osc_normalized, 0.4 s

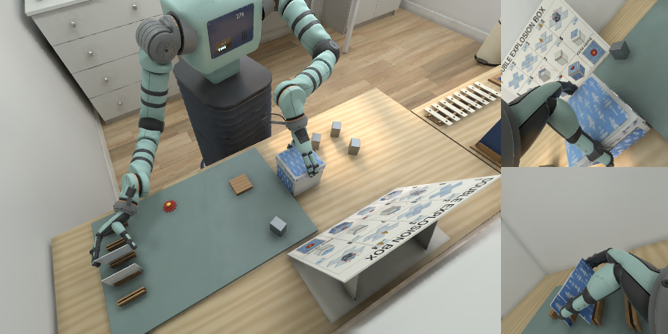R 422 -667 76, 95 -23 -22, -23 -97 4, 81, tips 13 -10 103, 18 89 104, 3 87 105. L 538 -95 94, 0 0 -100, -98 19 0, 81, tips 13 23 96, 18 -102 96, 4 -101 98. Base. Camera 850 -495 740, -49 34 -80, 63 77 -7

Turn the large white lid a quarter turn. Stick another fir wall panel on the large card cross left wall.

[0.072, 0.400, 0.105, 0.004, 0.001, -0.002, -0.73, -0.009, -0.001, 0.006, 0.000, 0.000, 0.000, 0.000, 0.000, 0.000, 0.012, 0.108, 0.000, -0.011, 0.003, -0.405, -1.00, 0.000, 0.000, 0.000, 0.000, 0.000, 0.000, -0.007, -0.003, 0.003, 0.000, 0.000, 0.000]
